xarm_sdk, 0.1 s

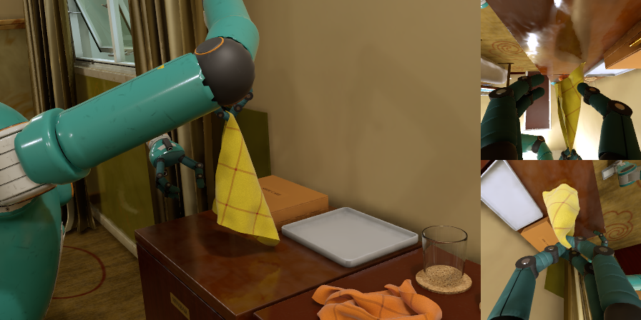R 516 -89 322, 17 26 -95, -90 42 -4, 0, tips 0 0 144, 12 9 145, -12 2 147. L 476 90 124, 5 -82 -58, 100 1 8, 51, tips 0 34 146, 12 -33 147, -12 -33 147. Base. Camera -37 -1070 520, 48 84 -26, 85 -51 -7
right.set_servo_cartesian([515.6, -89.3, 321.8, -177.5, 17.8, -114.3])
right.set_gripper_position(0)
right.move_thumb(0.0, -0.3, 143.9)
right.move_index(11.5, 8.6, 144.7)
right.move_middle(-11.5, 2.4, 147.0)
left.set_servo_cartesian([476.4, 90.0, 124.1, 172.3, 54.4, 84.1])
left.set_gripper_position(341)
left.move_thumb(0.0, 34.5, 145.8)
left.move_index(11.5, -33.2, 146.7)
left.move_middle(-11.5, -33.4, 146.6)
base.move(0.0, 0.0, 0.0)

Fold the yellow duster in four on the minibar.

right.set_servo_cartesian([515.7, -89.2, 322.0, -177.4, 17.8, -113.1])
right.move_thumb(0.0, 11.3, 137.3)
right.move_index(11.5, 2.1, 142.0)
right.move_middle(-11.5, -10.4, 140.9)
left.set_gripper_position(343)
left.move_thumb(0.0, 34.4, 145.9)
left.move_index(11.5, -32.9, 146.7)
left.move_middle(-11.5, -33.8, 147.1)
